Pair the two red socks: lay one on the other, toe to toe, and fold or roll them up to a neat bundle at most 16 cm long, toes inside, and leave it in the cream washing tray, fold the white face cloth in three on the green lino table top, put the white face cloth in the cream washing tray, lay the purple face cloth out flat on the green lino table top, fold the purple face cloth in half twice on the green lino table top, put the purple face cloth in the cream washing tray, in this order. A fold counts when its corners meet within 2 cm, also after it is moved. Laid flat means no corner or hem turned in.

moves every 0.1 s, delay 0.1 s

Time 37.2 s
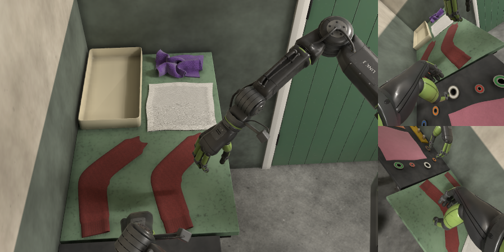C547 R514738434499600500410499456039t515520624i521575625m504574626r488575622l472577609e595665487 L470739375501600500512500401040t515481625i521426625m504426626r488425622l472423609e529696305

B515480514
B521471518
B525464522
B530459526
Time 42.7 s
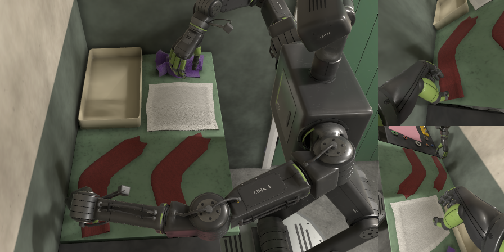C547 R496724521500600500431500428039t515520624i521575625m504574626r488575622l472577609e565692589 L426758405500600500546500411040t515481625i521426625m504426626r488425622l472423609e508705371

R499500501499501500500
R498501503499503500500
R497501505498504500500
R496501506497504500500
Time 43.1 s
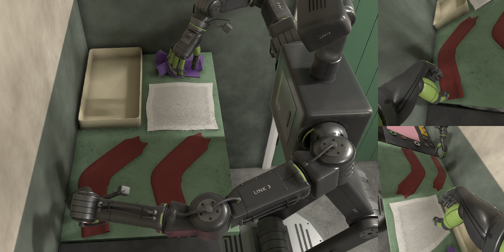C547 R495724522500600499429499429039t515520624i521575625m504574626r488575622l472577609e566692589 L426758405500600500546500411040t515481625i521426625m504426626r488425622l472423609e508705371

R494503507496505499500
R493504507495506499500e502511500 Le499500502
R492505507495506500500e500515498
R491506506494506500500e500516498
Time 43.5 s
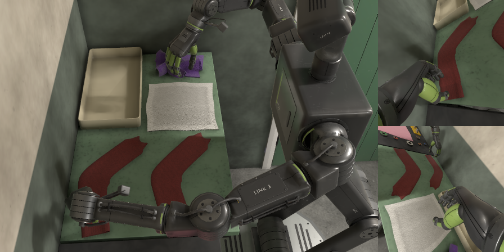C547 R492726525501600493424496435039t515520624i521575625m504574626r488575622l472577609e567696589 L426758405500600500546500411040t515481625i521426625m504426626r488425622l472423609e508705371

R490508505493506499500e499516498
R489509503493506499500e498517498
R487510501493506499500e495517497
R486512498493505499500e492520495
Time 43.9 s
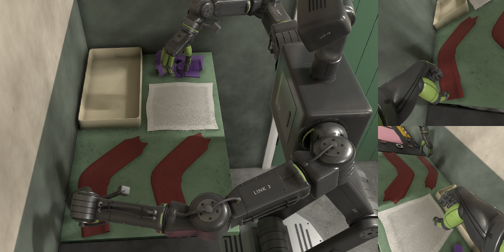C547 R487729527501598483418491443039t515520624i521575625m504574626r488575622l472577609e567704588 L426758405500600500546500411040t515481625i521426625m504426626r488425622l472423609e508705371

R485512494492504498500e489522494
R484513489492503498500e485522492
R484514485493502498500e482521491
R483513480494500499500e478520489
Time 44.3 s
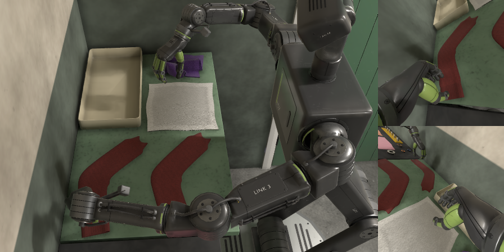C547 R480735524503596471415487449039t515520624i521575625m504574626r488575622l472577609e562713586 L426758405500600500546500411040t515481625i521426625m504426626r488425622l472423609e508705371

R482512476495499499500e475517488
R481511472496498498500e471513487
R482510468497497499500e469510486
R483508466498496499500e468507485
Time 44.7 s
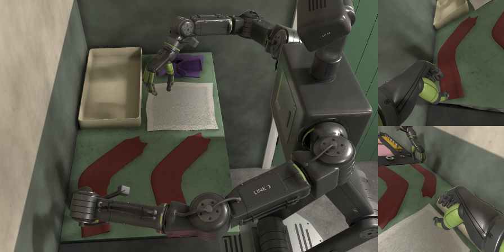C547 R471741514506593463415486449039t515520624i521575625m504574626r488575622l472577609e551721581 L426758405500600500546500411040t515481625i521426625m504426626r488425622l472423609e508705371

R484506464500495499500e467503484
R484505464502495500500e466498483
R485504464503495501500e466495482
R487502466504494502500e469492483
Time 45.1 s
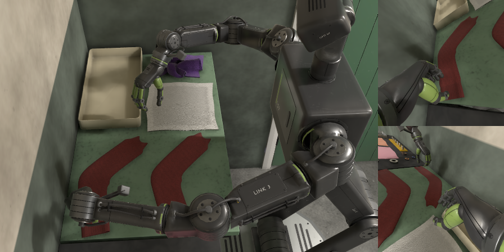C547 R463745499510593464419487443039t515520624i521575625m504574626r488575622l472577609e537722574 L426758405500600500546500411040t515481625i521426625m504426626r488425622l472423609e508705371

R488501469506494502500e469489482
R489501472507495503500e471485483
R489500475508495503500e473483483
R490499479508496503500e476482484
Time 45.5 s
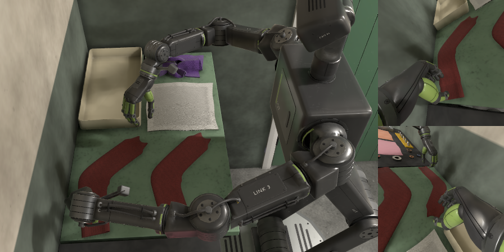C547 R457746484510596474425491434039t515520624i521575625m504574626r488575622l472577609e521715565 L426758405500600500546500411040t515481625i521426625m504426626r488425622l472423609e508705371

R490498483508497504500e479481485
R491498486508497504500e482480487
R491497490508497504500e484482487
R492497493508498504500e487485488
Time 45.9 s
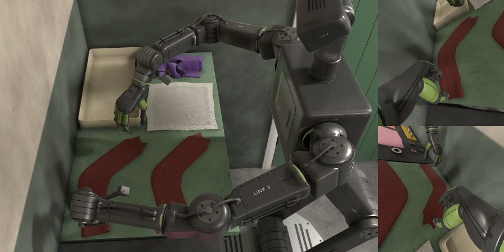C547 R452746478507599485429495430039t515520624i521575625m504574626r488575622l472577609e514708560 L426758405500600500546500411040t515481625i521426625m504426626r488425622l472423609e508705371

R493497494507498504500e489486489
R494497496506499503500e491486491
R495497498505499503500e493488493
R497497499503499502500e496492496
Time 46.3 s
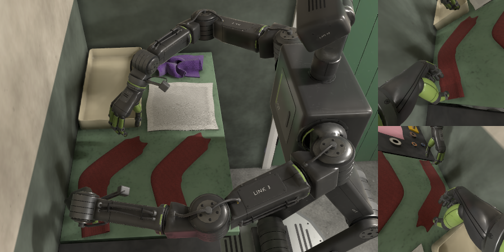C547 R448746476502600496431499428039t515520624i521575625m504574626r488575622l472577609e510701556 L426758405500600500546500411040t515481625i521426625m504426626r488425622l472423609e508705371

R499498499502500501500
R500498500501500501500
hold
R501499500
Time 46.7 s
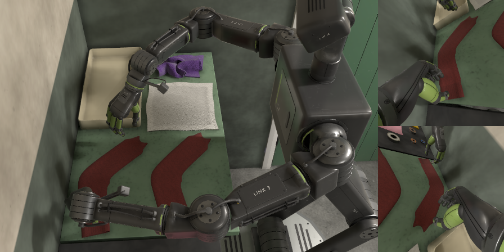C547 R447745476500600500431500427039t515520624i521575625m504574626r488575622l472577609e508699555 L426758405500600500546500411040t515481625i521426625m504426626r488425622l472423609e508705370

hold
hold
R502506499 L502501500
R502515499 L501503500
R503524500 L500505500
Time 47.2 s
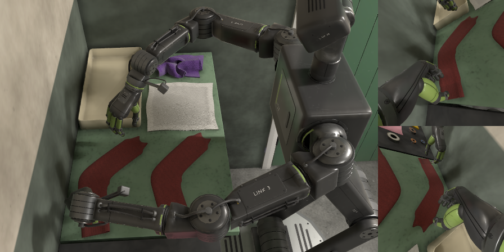C547 R447746476500600500431500427039t515520624i521575625m504574626r488575622l472577609e509700555 L426758405500600500546500411040t515481625i521426625m504426626r488425622l472423609e508705370

R503529500 L500507501
R504531500 L500508501
R503527499 L500508501
R503521499e500507497 L501510500
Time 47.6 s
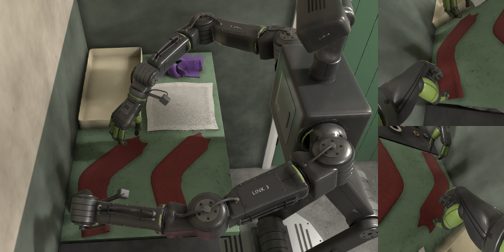C547 R448758475500600500431500427039t515520624i521575625m504574626r488575622l472577609e509705555 L425762405500600500546500411040t515481625i521426625m504426626r488425622l472423609e507707373

R502515500 L502511500
R501510500 L502509500
R501507500 L502506500
R501502500
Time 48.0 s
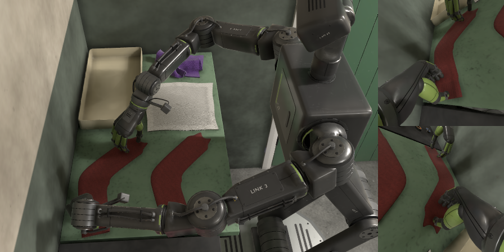C547 R448766475500600500431500428039t515520624i521575625m504574626r488575622l472577609e510708554 L425767405500600500546500411040t515481625i521426625m504426626r488425622l472423609e507709375

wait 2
L502500500
Lm500499500
hold
R501501500 L502502500
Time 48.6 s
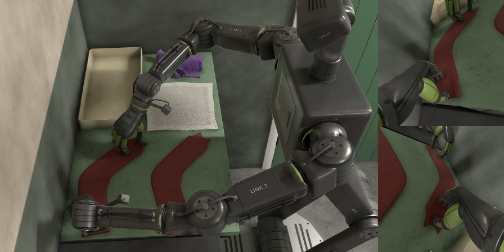C547 R448767475500600500431500428039t515520624i521575625m504574626r488575622l472577609e510709554 L425767405500600500546500411040t515481625i521426625m504426625r488425622l472423609e507709376

R501503500 L502503500
L503503500
hold
Li500499501
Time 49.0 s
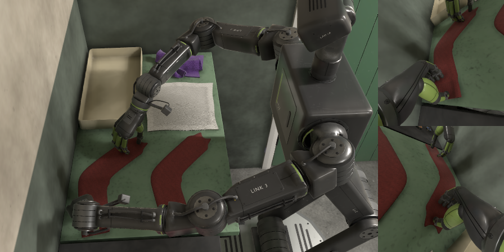C547 R448768475500600500431500428039t515520624i521575625m504574626r488575622l472577609e510709554 L425767405500600500546500411040t515481625i521426625m504426625r488425622l472423609e507709376

Rm500501499
Lm499498501
R501502499 Li500498500
R501503499i500499500 L502502500
R501503500m500500501
Rt501500500 L502502500m500498500
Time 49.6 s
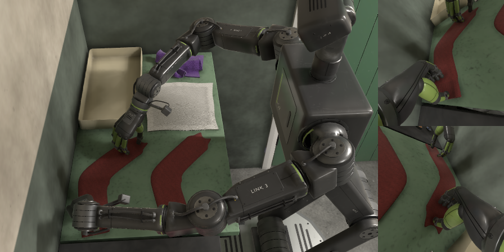C547 R448768475500600500431500428040t514519624i521574625m504574625r488575622l472577609e510709554 L425767405500600500546500411040t515481625i521426625m503426625r488425622l472423609e507709376

Li501498500
hold
Ri500501501
R501503500t500505500i500496500m500495500r500495500l500496500 Lt500494500i500504501m500504501r500505500l500504500
R500502499i500495500 L501502502
R500502498t500505500i500494500m500495500r500495500l500496500 L501502503i500505500m500505500r500505500l500504500
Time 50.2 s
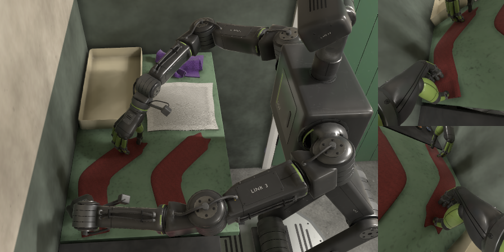C547 R448768475500600499431499428036t515520625i521572625m504572625r488573622l472575609e510709553 L425767405500600500546500411036t515478625i521427626m504427625r488428622l472425609e507709376

R499502498t500505500i500495500m500495500r500495500l500495500 L501502503t500495500i500507500m500506500r500505500l500505500
R499502498t500505500i500495500m500495500r500495500 L501502503t500495500i500506500m500505500r500505500
R500502498t500505500i500494500m500495500r500495500l500495500 L501502502t500495500i500506500m500505500r500505500l500505500
R500502498t500506500i500495500m500495500r500495500l500495500 L501502502t500495500i500507500m500505500r500505500l500505500
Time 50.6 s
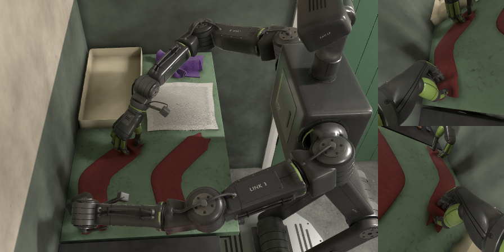C547 R447768474500600500431500428026t515525625i521567626m504566625r488566622l472569609e509709552 L424767407500600500546500411024t515473625i521434626m504434625r488434622l472431609e506709378

R499502498t500506500i500494500m500495500r500495500l500494500 L501502502t500495500i500507500m500505500r500505500l500506500
R499503498t500506500i500494500m500495500r500495500l500494500 L501502502t500495500i500507500m500505500r500505500l500506500
R499503498t500507500i500494500m500495500r500495500l500494500 L501502502t500495500i500508499m500505500r500505500l500506500
R499503498t500507500i500493500m500495500r500494500l500494500 L501502502t500495500i500508499m500505500r500505500l500506500
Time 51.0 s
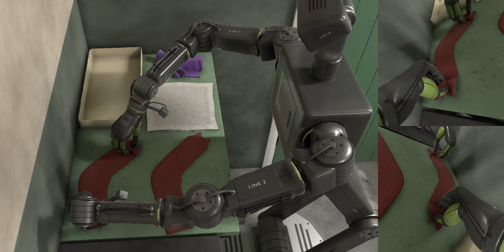C547 R446768473500600499431499428015t514530625i521561626m504560625r488560622l472562610e508710551 L423767408500600500546500411012t515467625i521441626m504440625r488440622l472438609e505709381

R499503498t501507500i500493500m500495500r500494500l501494500 L501502502t500494499i500508499m500505500r500505500l501506500
R499503498t501508499i500493499m500495500r500494500l501494500 L501502502t500494499i500507499m500505500r500505500l501506500
R500503498t500508499i500492499m500494500r500494500l500494500 L501502502t500493499i500506499m500505500r500505500l500506500
R500503499t500508499i500493498m500494499r500494500l500494500 Li500503500m500505500r500506500l500506500
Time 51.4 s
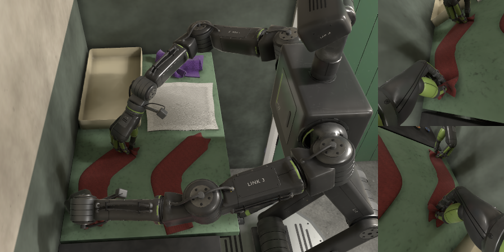C547 R445768472500600500431500428002t515536625i521554626m504554626r488553622l473555610e507710550 L423767410500600500546500411003t515464625i521447626m504446625r488446622l473445610e505708383

Rt500504499m500494499r500495500l500495500 Lt500498500i500501500m500506500r500506500l500505500
Rt501511496i500495498m500497498 Lt500498499m500506499
Rt503526490i499487495m501493496 L502502500t501487496i500507497m501503498
R502500500t505539481i498480491m501490494 L502499499t503472489i499515494m501506496
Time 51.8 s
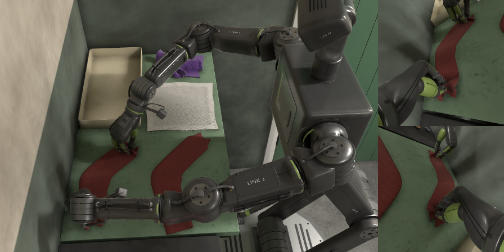C547 R444768472500600500431500428000t515537625i522551626m504552626r487547622l472549610e507710549 L423767410500600500546500411000t514465625i521450626m504450626r488453622l472451610e504708384

R503495500t505543477i497478489m501488494 L504495499t506459480i498521490m501509494
R505486500t505542477 L505486500t506457477i496521489m501510494
R507475500 L508475500
R511466501 L512465501i496522489e507485472
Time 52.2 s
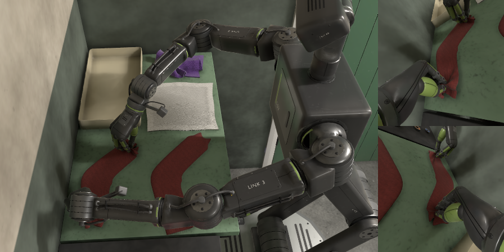C547 R446765472500600500431500428000t515539625i521552626m504551626r488547622l472549610e507709550 L423764410500600500546500411000t514461625i522450626m504450625r488453622l472451610e506708380

R516462501i498476488 L516462501e509481471
R520459501 L521459501
R524458501e505478512 L525457502t506459478i496523488
R528462504500499500500 L530462505501499500500m500512494
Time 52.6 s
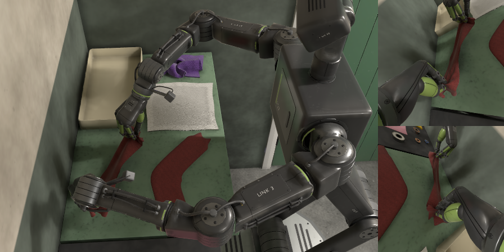C547 R453748472500600500431500427000t515539625i521552626m504551626r488547622l472549610e509702555 L431747410500600499546499411000t514461625i522450626m505449625r488453622l472451610e510701366

R531469509500498500500 L535470509501498500500
R532479513500497499500 L538479512500498500500i496524488
R533488517500496499500 L541487515500497500500
R529493516500496500500 L537493514500496499500
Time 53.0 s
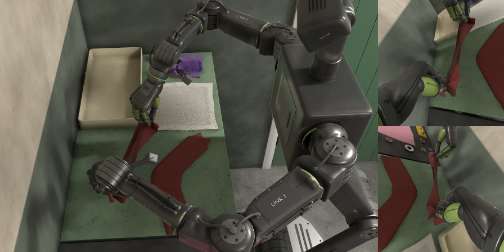C547 R468736478500600500434500425000t515539625i521552626m504551626r488547622l472549610e517695565 L449735415499600499550500413000t514460625i522449626m509448626r488453622l472451610e520695350

R520496511 L527496510e509493489
R511498506500499499500 L515497506501499500500e505496495
R504499502500499499500 L506498502e502501498
Le500500500
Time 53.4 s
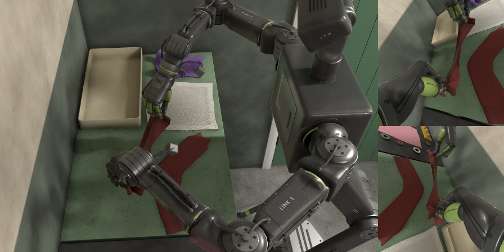C547 R474735481500600500436500423000t515539625i521552626m504551626r488547622l472549610e521694569 L456734418499600500552500415000t514460625i522449626m509448626r488453622l472451610e523693346

L501501500500500499500
hold
R502498500
hold
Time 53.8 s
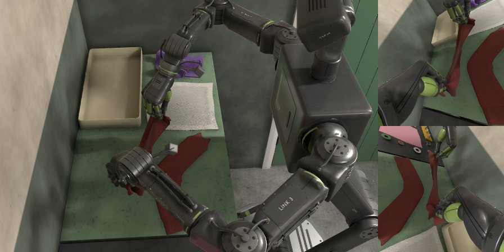C547 R474735481500600500436500423000t515539625i521552626m504551626r488547622l472549610e521695569 L456735418500600500552500415000t514460625i522449626m509448626r488453622l472451610e522693346

hold
R503502499 L503502499
R507507498 L507507498
R515515497 L515515497
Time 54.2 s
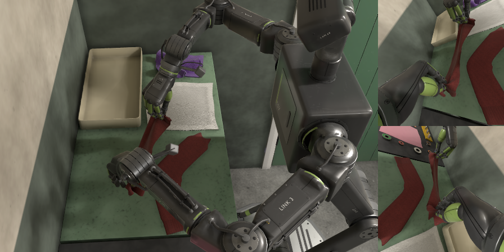C547 R474736481500600500436500423000t515539625i521552626m504551626r488547622l472549610e521695569 L457735418500600500552500415000t514460625i522449626m509448626r488453622l472451610e523693346

R523523496 L523522495
R528528494 L528528494
R530530493 L530530494
R530530494 L530530494
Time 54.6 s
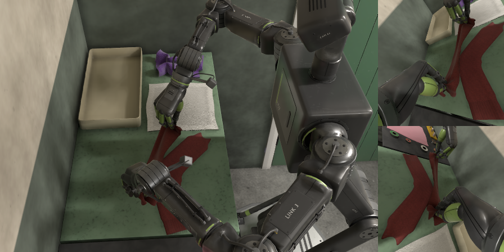C547 R484747479500600500436500423000t515539625i521552626m504551626r488547622l472549610e523699570 L467746416500600500552500415000t514460625i522449626m509448626r488453622l472451610e528697341

R529528494e504514502 L529528494
R527528494e502513500 L527528494
R524526495 L524527495
R519522496 L519523497e510503494
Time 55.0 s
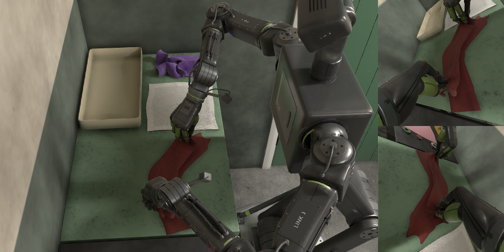C547 R496760476500600500436500423000t515539625i521552626m504551626r488547622l472549610e524705571 L479759413500600500552500415000t514460625i522449626m509448626r488453622l472451610e537702335

R513518497 L514518498e507502496
R508514499 L508513499
R504508500 L504508499
R501504500 L501503499
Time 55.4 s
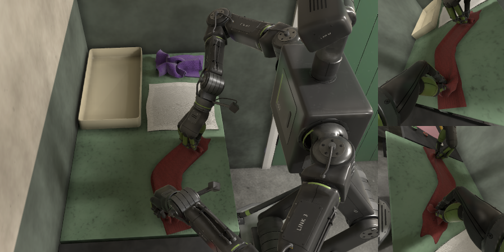C547 R501767475500600500436500423000t515539625i521552626m504551626r488547622l472549610e525711570 L483766412500600500552500415000t514460625i522449626m509448626r488453622l472451610e540704333

L501502500
hold
hold
R501500501 L502502499
R503500503t505535482i499482491m500493495r499503500l499503500 L503502497t505466482i497519491m496509495r499496500l499497500
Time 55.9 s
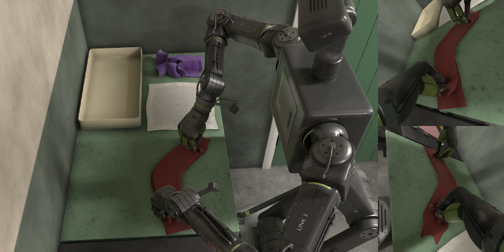C547 R501768475500600500436500423000t515539625i521552626m504551626r488547622l472549610e525711570 L483767412500600500552500415000t514461625i522449626m509448626r488453622l472451610e540704333

R505500506t502510494i500501498m500508499r499515501l498512501 L505502494t502491495i499497500m496494499r499485502l497488502
R507501507t500482500i501518501m500521501r499526502l498525501 L506502492t501517500i500478500m498480500r499475502l498475501
R507500507t501473500i501522500m500525500r500524500l500526500 L506501492t502527500i500474499m499478500r500476500l501474500
R506500506t501469501i500521499m500522500r501514499 L505501492t501531501i499475498m499480500r501485499
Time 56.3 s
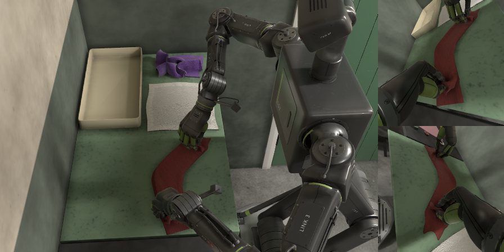C547 R502768477500600500436500423012t515535624i521561626m504564625r486566624l470566611e527711572 L485767410500600500552500415011t515465624i522439626m505437625r486434624l470434611e542704332

R505500506t501476499i500522498m500517499r501509498l501509499 L505501492t500517500i499480497m499481499r501491498l502491499
R505500507t501484498i500516497m501512499r501506499l502505499 L505500493t500508500i499487498m499485499r501494499l501495499
R506499507t500496499i500512498 L505500493t500505500i499491499
R506499507t499505501i500503500r500501500l501500499 L505500493t500505500i500496500
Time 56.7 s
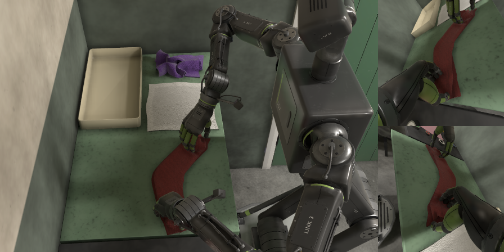C547 R505768481500600500436500423066t516505623i521587623m505586624r488579622l472581609e531710575 L487767407500600500552500415056t515485624i520413623m504415624r488421622l472419610e546703330

R506498506t500524499i500488501m500494500r500499500 L505498493t500499500i500501501m500495500
R504490503t500504501i500492502m499496501r500501500l500501500 L503490495t500491500i501508502m500501501r500501500
R502481501t500501500i500494501m499495501r500501500 L501481498t501481497i500513501m501506501
R499480499t500501501i500498501m500500501r500498500l500498500 L501478498t502471493i500517499m501510500
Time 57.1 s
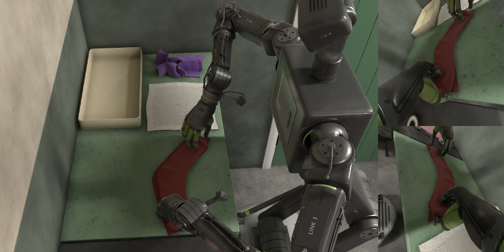C547 R506765482500600500436500423048t515518624i521580625m504583625r488579622l472581609e533709576 L488765405500600500552500415051t515481624i521417625m504413624r488420622l472419610e548703329

R497483496500499500500t500498500i500499500m500497500r500501500l500501500 L503480496t500509501i500501501m500506501r500499500
R491484489499496500500m500497500r500501500l500501500 L502476489501500501500
R484484481500493500500i500501500 L501473482502500502500
R477490472500489500500 L500475474504499502500i500498500
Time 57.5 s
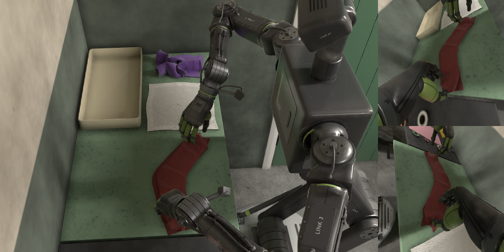C547 R503758479500600500439500420049t515515624i521579625m504580625r488580622l472582609e530706575 L488755401499600501552501415045t515481624i521422626m504420625r488420622l472419610e551699327

R472498466500486500500 L498480469505499502500
R468503463500484500500e465498466 L497483466505499503500
R468504462500483501500 L497484467505499503500
R469504463500483501500 L497484468505498503500
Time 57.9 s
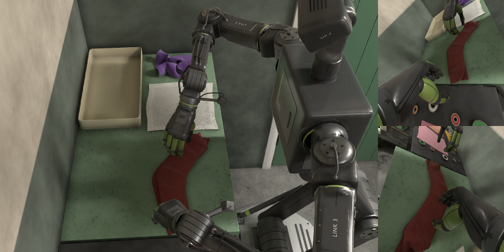C547 R490757464501600500458501409050t515514624i521579625m504579625r488580622l473582609e516705563 L487746388495600508553509416050t515486625i521421626m504420626r488420622l472419610e562696324

R472503467500485500500 L497486470505498503500
R479502477499489501500 L498489478503499502500
R486501485499493501500 L500492487502500502500
R494500494 L501495495
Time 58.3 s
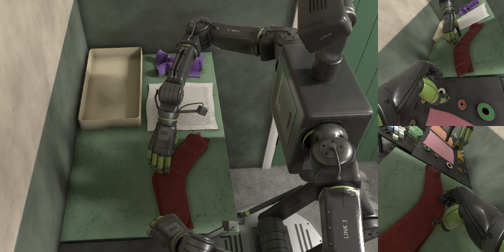C547 R479759450500600500477500403050t515514624i521579625m504579625r488580622l472582609e505705548 L485741376491599514554517418050t515486625i521421626m504420626r488420622l472419610e570695322

hold
hold
hold
R501499501500499500500
